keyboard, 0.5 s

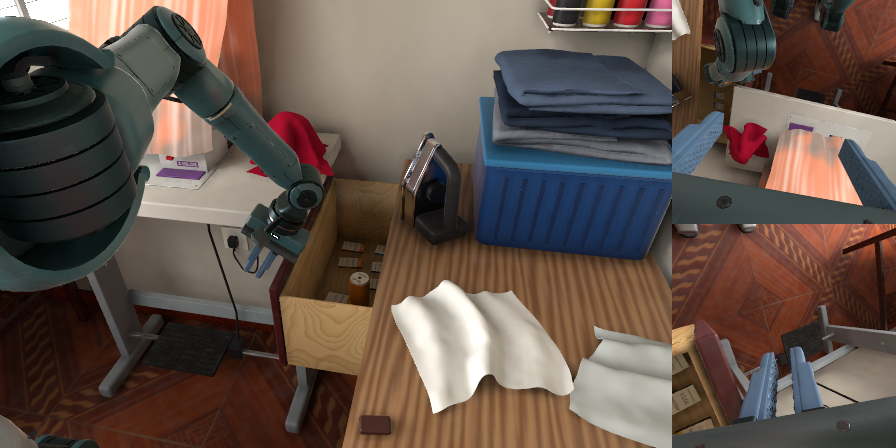R -170 571 688, -51 86 3, -84 -51 20, 14. L -285 -26 679, 0 100 0, -98 0 22, 110. Camera 784, -2 57 82, 100 3 0

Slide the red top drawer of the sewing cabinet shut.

R> d4 f30 s3 q1 l1
